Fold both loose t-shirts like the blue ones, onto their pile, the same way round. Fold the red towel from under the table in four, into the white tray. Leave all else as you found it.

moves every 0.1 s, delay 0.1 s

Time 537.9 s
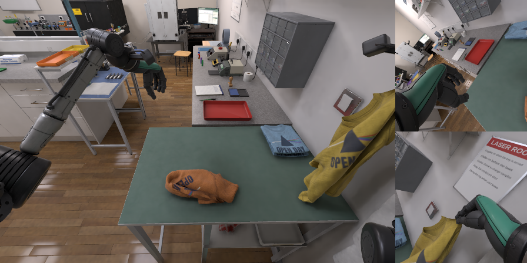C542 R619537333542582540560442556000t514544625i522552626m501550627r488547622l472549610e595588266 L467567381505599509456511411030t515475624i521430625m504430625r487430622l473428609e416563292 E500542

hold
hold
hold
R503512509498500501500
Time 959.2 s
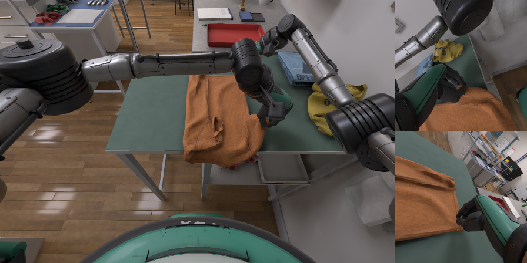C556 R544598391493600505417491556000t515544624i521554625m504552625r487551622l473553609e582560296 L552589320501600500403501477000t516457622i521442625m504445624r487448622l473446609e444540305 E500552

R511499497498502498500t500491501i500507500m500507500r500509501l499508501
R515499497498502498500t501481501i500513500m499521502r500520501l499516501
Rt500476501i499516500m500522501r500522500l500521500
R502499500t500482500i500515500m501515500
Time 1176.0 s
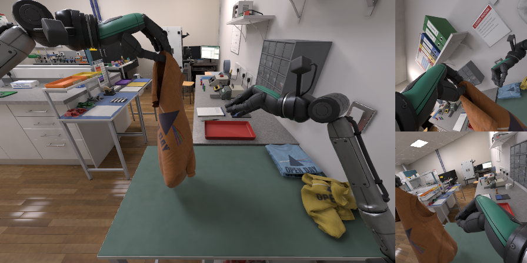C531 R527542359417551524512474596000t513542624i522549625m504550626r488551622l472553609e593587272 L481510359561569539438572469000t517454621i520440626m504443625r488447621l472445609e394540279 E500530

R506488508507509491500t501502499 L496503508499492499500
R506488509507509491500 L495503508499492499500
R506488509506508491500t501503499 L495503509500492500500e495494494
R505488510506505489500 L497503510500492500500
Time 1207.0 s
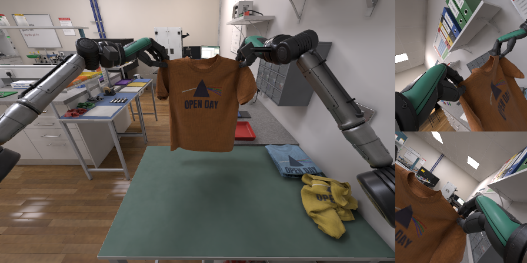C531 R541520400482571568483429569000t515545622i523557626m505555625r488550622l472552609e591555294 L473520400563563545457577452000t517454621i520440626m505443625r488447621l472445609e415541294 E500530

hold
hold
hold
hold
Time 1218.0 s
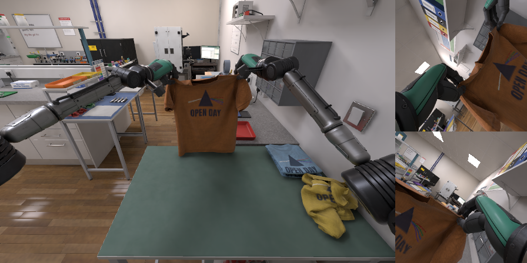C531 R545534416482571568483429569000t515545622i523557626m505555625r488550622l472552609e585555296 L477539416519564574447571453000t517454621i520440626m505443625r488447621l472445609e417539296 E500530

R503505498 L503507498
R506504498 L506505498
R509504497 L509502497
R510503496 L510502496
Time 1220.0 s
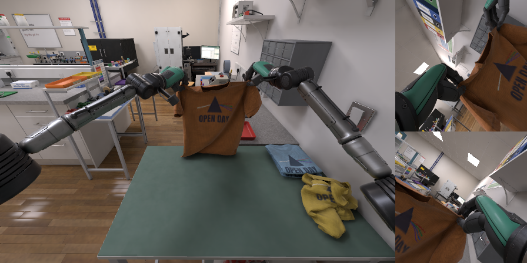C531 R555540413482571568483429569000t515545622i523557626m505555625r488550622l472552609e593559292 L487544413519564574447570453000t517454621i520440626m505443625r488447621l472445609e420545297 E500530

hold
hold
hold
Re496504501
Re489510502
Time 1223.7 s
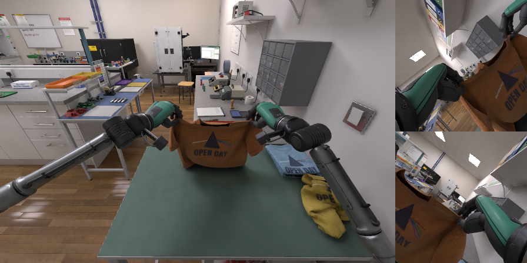C531 R552565377483571569483429568000t515545622i523557626m505555625r488550622l472552609e594594262 L484565377529570565459571443000t517454621i520440626m505443625r488447621l472445609e399567275 E500530

R499515485 L499514485499499498500
R499514485 L499514486499499499500
R499514485 L499514486499499499500
R499514486 L499514485499499499500e495507488
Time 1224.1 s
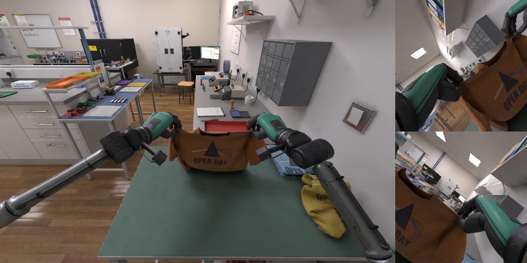C531 R551573370483571569483429568000t515545622i523557626m505555625r488550622l472552609e595598252 L483573370530570565461571441000t517454621i520440626m505443625r488447621l472445609e398573268 E500530

R499513487 L499514486499499499500e496506489
R499508491 L500508491
hold
R500501500 L500500500
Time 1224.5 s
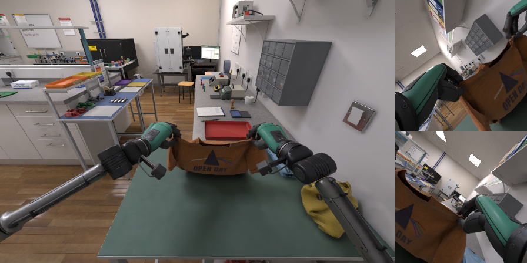C531 R551577365483571569483429568000t515545622i523557626m505555625r488550622l472552609e595599247 L483577365530570564463571440000t517454621i520440626m505443625r488447621l472445609e396575265 E500530

hold
hold
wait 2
E500505
E500524
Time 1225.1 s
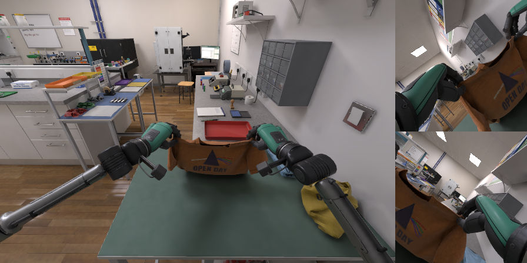C531 R551577365483571569483429569000t515545622i523557626m505555625r488550622l472552609e595599247 L483577365530570564463571440000t517454621i520440626m505443625r488447621l472445609e396575265 E500530

E500547
E500560
E500551
hold
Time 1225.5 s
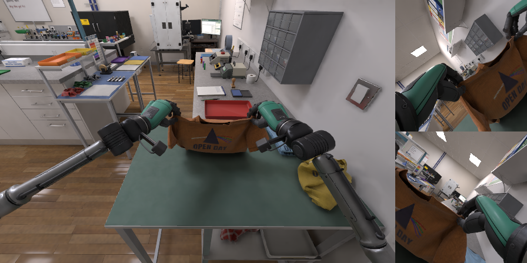C540 R551574367483571569483429569000t515545622i523557626m505555625r488550622l472552609e595596248 L483574367530570564463571440000t517454621i520440626m505443625r488447621l472445609e396572267 E500539

hold
hold
hold
hold
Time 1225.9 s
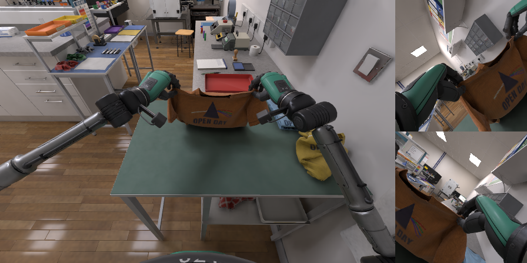C546 R551572368483571569483429569000t515545622i523557626m505555625r488550622l472552609e595594250 L484572368530570564463571440000t517454621i520440626m505443625r488447621l472445609e396570268 E500545

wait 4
R500500499 L499501499
R498506493 L497506493500499500500
R496512487 L496512487
R495515484 L495515484501499501500
R494515484 L495515484501498501500
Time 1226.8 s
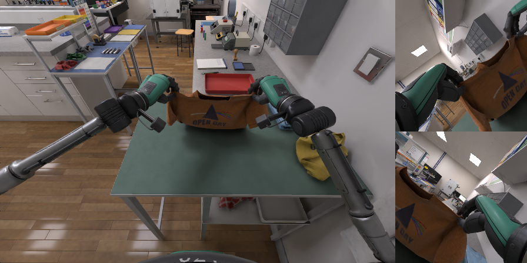C546 R551575365483571569483429569000t515545622i523557626m505555625r488550622l472552609e594595246 L483575365529571565463571440000t517454621i520440626m505443625r488447621l472445609e395571265 E500545

R494515484500499500500 L495516485
R495516485 L495516485500499501500
R495516485 L495516485501499502500
R495515485 L495515485
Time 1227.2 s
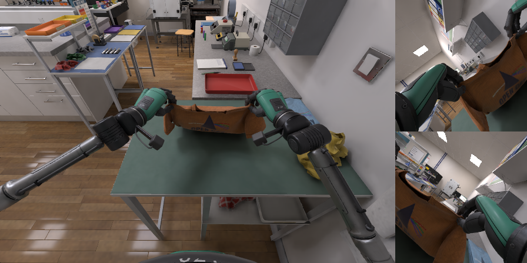C546 R548582358483571569482429568000t515545622i523557626m505555625r488550622l472552609e593597237 L480582358527570566463571440000t517454621i520440626m505443625r488447621l472445609e394575257 E500545

R496514486 L496514486
R498513488 L497513488500499500500
R499513489 L498512489
R498512489 L499512489
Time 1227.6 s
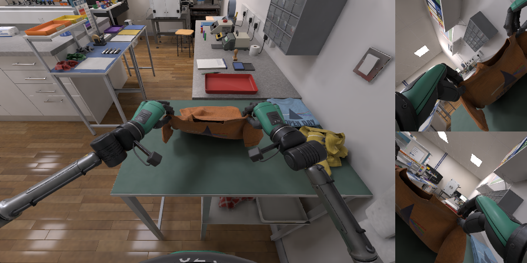C546 R547588353483571569482429568000t515545622i523557626m505555625r488550622l472552609e591599229 L478588353525570567463571440000t517454621i520440626m505443625r488447621l472445609e393577250 E500545

R498512489 L499512488
R498512488 L498512488e499502488
R498513488 L498513489
R499513488 L499513489
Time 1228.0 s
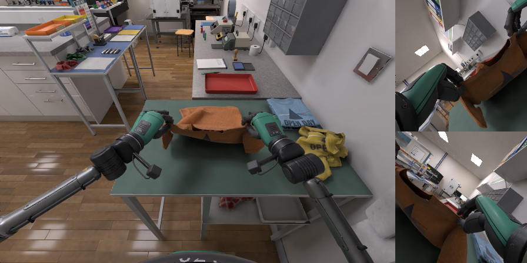C546 R546593347483571569482429568000t515545622i523557626m505555625r488550622l472552609e589598222 L478594347525570567463571440000t517454621i520440626m505443625r488447621l472445609e393579244 E500545

R503512487 L503512487
R508513486 L507512485
R510513485 L509512485
R510513485 L510513485
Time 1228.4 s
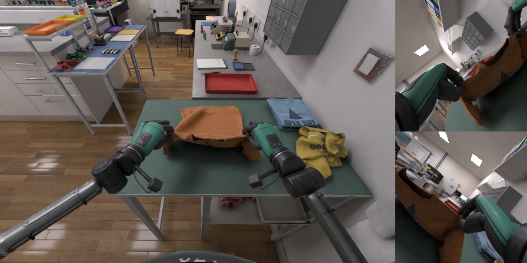C546 R548600341483571569482429568000t515545622i523557626m505555625r488550622l472552609e590596212 L480600341525570567463571440000t517454621i520440626m505443625r488447621l472445609e396583236 E500545

R509513485 L510513485
R508512486 L508512486
R505507491 L505507491
hold
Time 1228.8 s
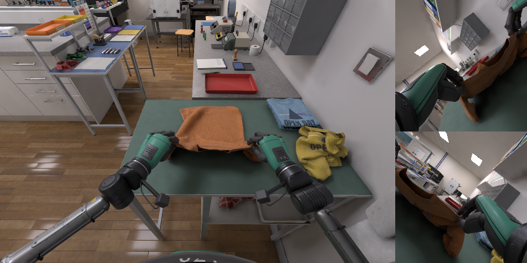C546 R551605335483571569482429568000t515545622i523557626m505555625r488550622l472552609e591593206 L483605335525570567463571440000t517454621i520440626m505443625r488447621l472445609e399587231 E500545

hold
R500500501
hold
L500500500
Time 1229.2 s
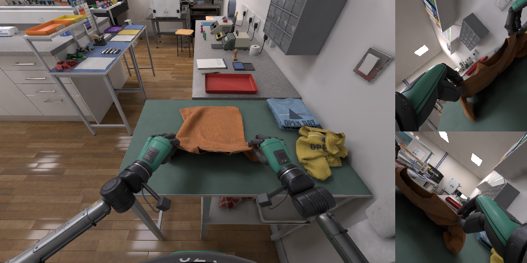C546 R552606335483571569482429568000t515545622i523557626m505555625r488550622l472552609e591592205 L484606334525570567463571440000t517454621i520440626m505443625r488447621l472445609e400587230 E500545

hold
hold
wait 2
R503504494 L503504495500499501500
R507509489 L507508489501498501500
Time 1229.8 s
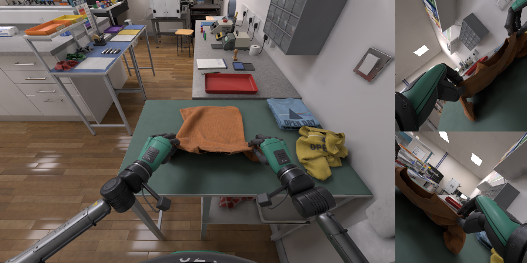C546 R552606335483571569482429568000t515545622i523557626m505555625r488550622l472552609e591592205 L484606335525570567463571440000t517454621i520440626m505443625r488447621l472445609e400587230 E500545

R509510487 L509510486502498502500
R508510487 L509510486501498502500e513508485
R508510487 L508510487501497502500e512507486
R507510488 L507510488e513507484
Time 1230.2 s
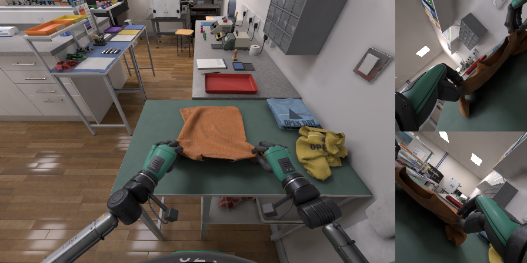C546 R555610329483571569482429568000t515545622i523557626m505555625r488550622l472552609e592588198 L487610329521570569463571440000t517454621i520440626m505443625r488447621l472445609e406591223 E500545

R504511488 L504511488e510503483
R500510487 L500510488499500499500e506499483
R498510486 L498510487499500498500e505498482
R498510487 L497510487499500498500
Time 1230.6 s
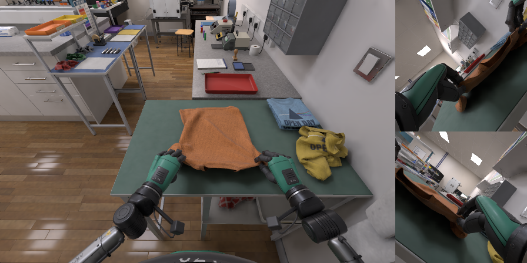C546 R557614324483571569482429568000t515545622i523557626m505555625r488550622l472552609e592586194 L489614324520570569463571439000t517454621i520440626m505443625r488447621l472445609e409592217 E500545

R499510487 L498510487499501498500
R499510488 L499509489499501498500
R499506493 L499506493
hold
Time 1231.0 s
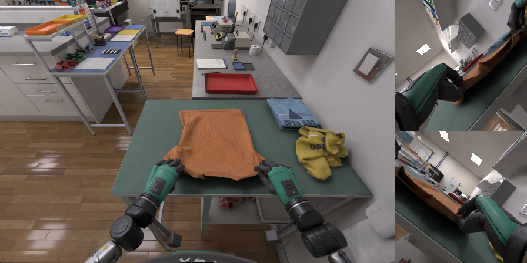C546 R556619318483571569482429568000t515545622i523557626m505555625r488550622l472552609e590583190 L488619318523570568465571439000t517454621i520440626m505443625r488447621l472445609e412591209 E500545

L500500500
hold
R500500500
hold
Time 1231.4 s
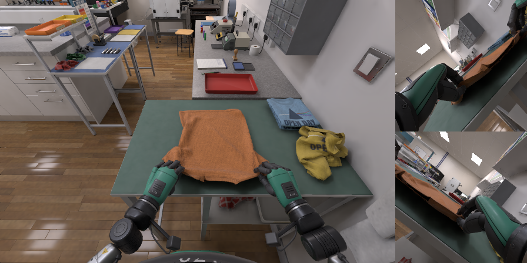C546 R556619318483571569482429568000t515545622i523557626m505555625r488550622l472552609e589583189 L488619318523570568465571439000t517454621i520440626m505443625r488447621l472445609e413591207 E500545

hold
hold
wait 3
R499501499502500501500 L499500500502501498500
R498502498504500501500 L498500499504501496500e520502480
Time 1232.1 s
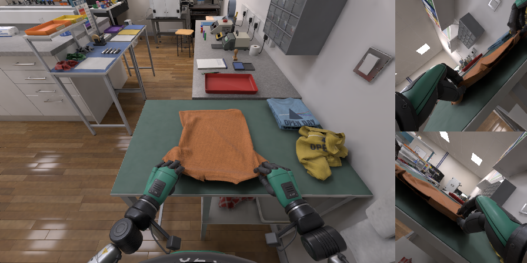C546 R556619318483571569482429568000t515545622i523557626m505555625r488550622l472552609e589583189 L488619318523570568465571439000t517454621i520440626m505443625r488447621l472445609e412591208 E500545

R498502497504500501500 L497501497504501496500
R498502496505500502500 L498504496503502496500
R498504496507500502500 L497506496503503495500
R497503498506500501500t502516493i497487495m500496498r500502500l500502500 L496504498504503495500t500488494i500513495m500504498r500499500l500499500
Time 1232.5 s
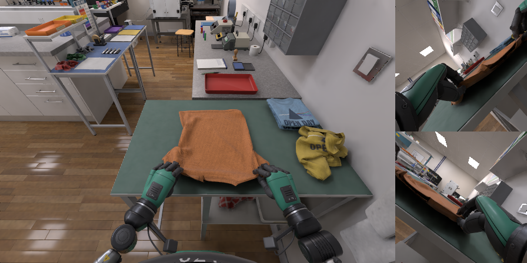C546 R555620317481566573484425564000t515545622i523557626m505555625r488550622l472552609e587584189 L487620317528565570468576443000t517454621i520440626m505443625r488447621l472445609e416591203 E500545

Rt501502499i497496498m499502500r500508500l500507501 Lt499501499i500505497m500498499r499493501l500493500
R500500500t500487502i498506499m499509500r500512500l500511500 L499499500t498514502i500496499m500493500r500492500l500490500
Rt500482503i499509500m500511501r500509500l500512500 L501499499t498518503i500493500m500492501r500488500
Rt501481503i499510500m500509501r500508500l501507500 Lt498517503i500491501l500492500
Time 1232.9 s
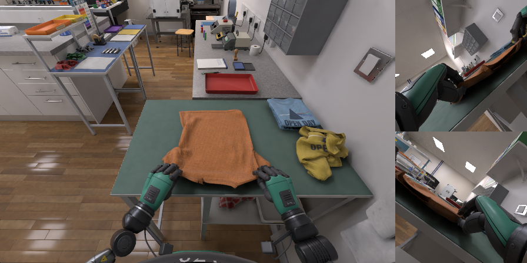C546 R554621316481562577485421560000t515543622i521558625m504558625r488558622l472559610e585584188 L487621316533561572470579447002t516458622i521441624m504440624r487441622l472439609e407588210 E500545

Rt500491501i500505500r500506500l500506500 Lt499508502i500496501
Ri500501500m500501500 Lt500502500
Rt500501500
hold
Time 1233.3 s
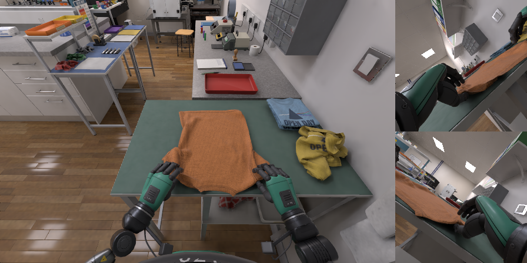C546 R554621316481562576485421560025t515527624i521566625m504567626r488566622l472568609e585584188 L486621316533561572470579447025t515473625i521433626m504434626r488433622l472431609e407588210 E500545

Rl500501500
R501499498t500498500i500502500m500502500r500502500l500502500 L499499498t500502501i500498500m500498500r500498500l500498500
R502499494 L496499494
R502499492 L494499492t500502500
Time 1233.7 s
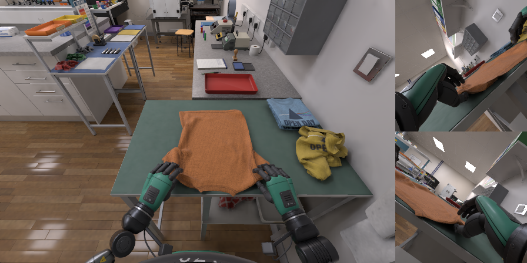C546 R555621315481562576485421560027t515526625i521568625m504568625r488568622l472570609e585583187 L486621315533561572470579446027t515474625i521432626m504433626r488432622l472430609e405587210 E500545

R503498492 L494499492
R503498492 L495498492
R503499491 L495498492i500501500
R502494493499500500500t500496500i500504500m500504500r500504500l500504500 L494494493498502500500t500504500i500496500m500496500r500496500l500496500
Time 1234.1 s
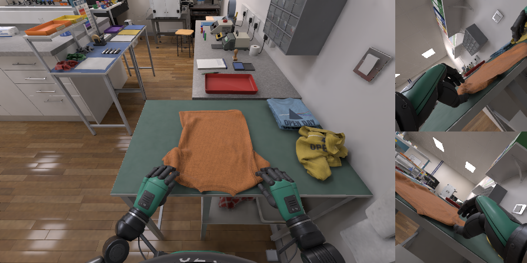C546 R556620312481562576485421560028t515525625i521568625m504569626r488569622l472570609e586581185 L484620312533561572470579446028t515475624i521432626m504432626r488431622l472429609e403584209 E500545

R501487497497500499500 L493488496496504501500
R501482499495500499500 L493483497495506501500
R501481499494500499500 L494481497494506501500
R501481499495500498500 L494481497494506501500e494488491
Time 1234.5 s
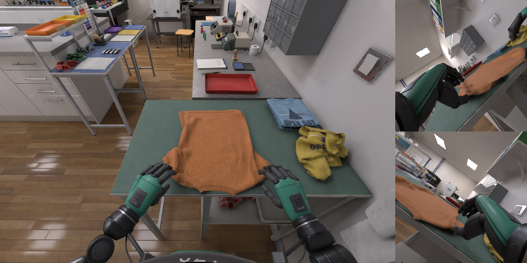C546 R557615310481566573484425564036t515522625i521572625m504572626r488573622l472574609e588577182 L481615310537566566465575444035t515478624i521428626m504428626r488427622l472426609e398579208 E500545

R501481498495500498500 L493481497495506501500e483482504
R500486499 L495486498496505501500e481482511
R499494500498500500500 L498494500
hold
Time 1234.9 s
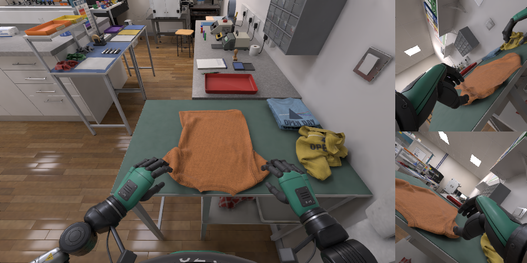C546 R557608310483570569483429568036t515521625i521572625m504573626r488573622l472574609e590574181 L479608308541571558460571442036t515478624i521428626m504428626r488427622l472426609e392572208 E500545

hold
R501500500501500500500
hold
R497498502500499500500t500498500i500502500m500502500r500502500l500503500 L501497503t500502500i500498500m500497500r500498500l500498500
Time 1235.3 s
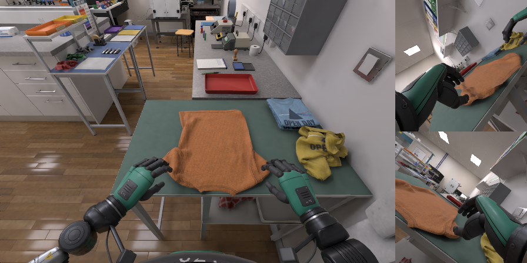C546 R557608310483571569483429568036t515521625i521572625m504573626r488573622l472574609e591573181 L479608309541571558460571442036t515478624i521428626m504428626r488427622l472426609e391572209 E500545

R489493511497497499500 L501490513497502502500
R481488519495495498500 L499485524495504505500
R477486523494495497500 L497485529493504506500e476468559
R477486523494495497500 L498484529493503506500e487475546
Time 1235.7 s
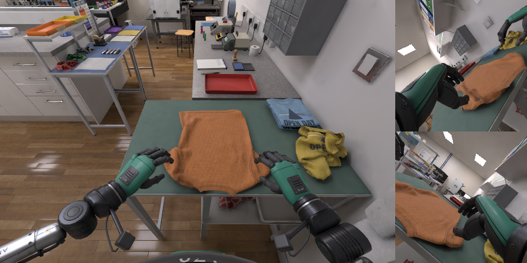C546 R551605315481574564477433571039t515520624i521574625m504574626r487575622l472577609e594577187 L479604315539575553455566440040t515480624i521426626m504425626r488425622l472424609e383565224 E500545

R477485521494494498500 L498482528493503506500e493479538
R476484521494494498500 L498480528493504505500e497483533
R476484522494494498500 L499479529493504505500e500487530
R475485523494493498500 L499480531493504506500e502491529
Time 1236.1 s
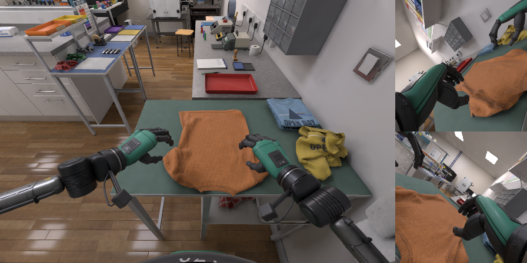C546 R540598324479581555469441574040t515520624i521574625m504574626r487575622l472577609e600586205 L477597328535584543446555436040t515480624i521426626m504425626r488425622l472424609e379555242 E500545

R474484525494493498500 L499479532493504506500
R473483526493493498500e495513561 L499478533493505506500
R472482527493493498500 L499476534493505506500
R471484521494491497500 L500480532493505506500
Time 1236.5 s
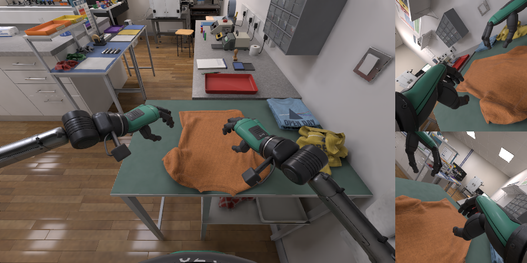C546 R528592335477587544459450576040t515520624i521574625m504574626r487575622l472577609e601592230 L476588341529591531438542434040t515480624i521426626m504425626r488425622l472424609e381552255 E500545

R470488509495489496500 L501489528495505505500
R470491501495487495500 L503495525497504503500
R470492499495486495500 L503496524498503503500
R471492499496486496500 L502497525498503504500
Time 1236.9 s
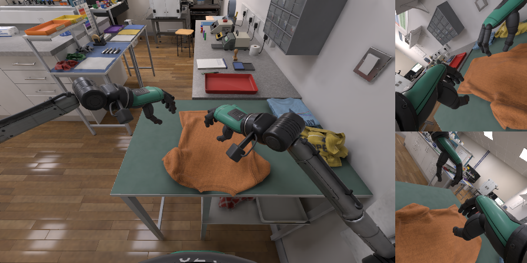C546 R515587338477592533443460571040t515520624i521574625m504574626r487575622l472577609e596592252 L477584353524594522431533435040t515480624i521426626m504425626r488425622l472424609e387552268 E500545

R471492499496486496500 L502497525497504504500
R471492500495487495500 L503498525497504503500
R470492500495487495500 L503498526498504503500
R470493499495486496500 L502497525498503504500
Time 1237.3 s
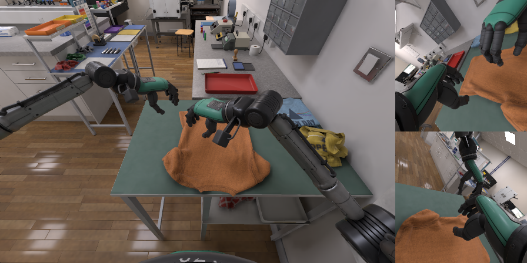C546 R503584337478595521426470560040t515520624i521574625m504574626r487575622l472577609e590589267 L477583364520597517426526438040t515480624i521426626m504425626r488425622l472424609e395553278 E500545

R470493498495486496500 L502497525498503504500
R470492499496487495500 L502497525497504503500
R470492499496487495500 L502497525497504503500
R477494499496489497500 L502498519498503503500
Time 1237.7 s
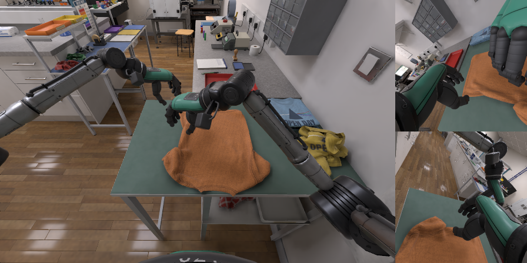C546 R488581336483598509412481543040t515520624i521574625m504574626r487575622l472577609e577583283 L478582377516598510420519442040t515480624i521426626m504425626r488425622l472424609e407552290 E500545

hold
R499499499500499500500 L501499501
hold
R500499499
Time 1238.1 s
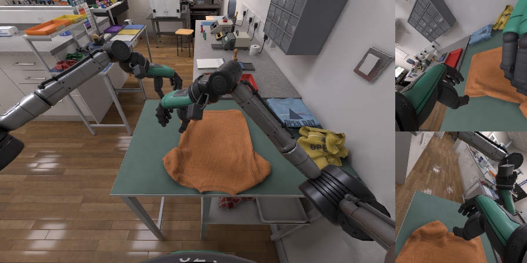C546 R485580336484599507410483539040t515520624i521574625m504574626r487575622l472577609e575581285 L479582379514599509419517443040t515480624i521426626m504425626r488425622l472424609e409552291 E500545

hold
hold
R500500502
R500500501 L500500500
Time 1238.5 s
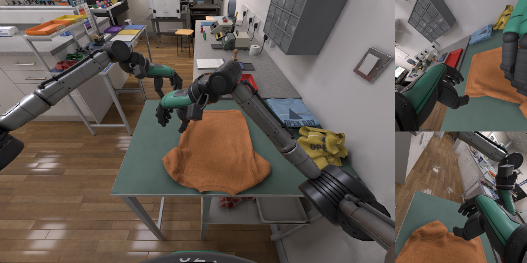C546 R485580336484598507410483539040t515520624i521574625m504574626r487575622l472577609e575581285 L479582379514599510420517443040t515480624i521426626m504425626r488425622l472424609e409552291 E500545

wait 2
R500500500
L500500500
R500505500e500505500 L500504500e501509500
R500512500e502512502 L500512500e504524500
